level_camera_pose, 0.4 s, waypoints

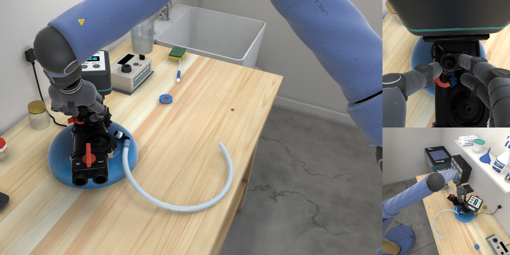R -262 636 855, -7 84 54, 99 1 11, 26, tips 0 -18 176, 15 27 183, -15 35 178. Camera 869, 4 62 79, 100 -7 0
R434659464493584554599501511026t500500500i500500500m500500500

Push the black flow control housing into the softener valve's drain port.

R434659464493584554599501511036t500493499i500508498m500507500
